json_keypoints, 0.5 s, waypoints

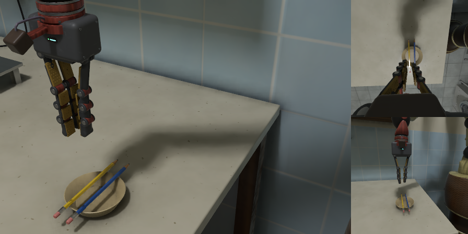R 359 524 167, 0 0 -100, -71 -71 0, 14. Camera -210 516 515, 82 -22 -53, -27 -96 -1
{"arm": {"points": [359.5, 524.0, 286.7, 371.4, 536.3, 166.7, 347.4, 512.1, 166.7]}}

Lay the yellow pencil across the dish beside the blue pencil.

{"arm": {"points": [359.7, 524.5, 288.7, 371.4, 536.3, 168.7, 347.4, 512.1, 168.8]}}
